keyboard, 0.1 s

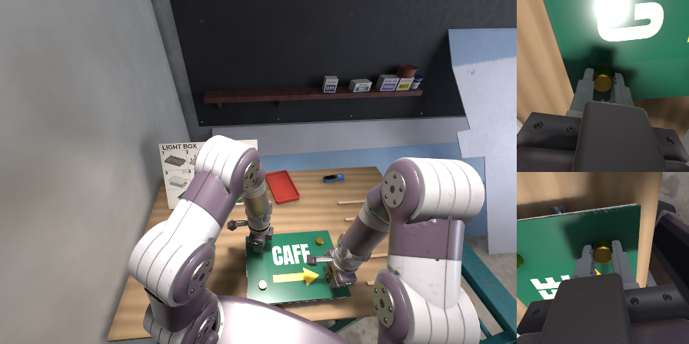R 236 709 232, 0 100 0, 14 0 -99, 26. L 2 710 346, 0 100 0, -21 0 -98, 26. Base. Camera 787, 0 70 72, 100 0 0

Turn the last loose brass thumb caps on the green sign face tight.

R> x11 L> x11
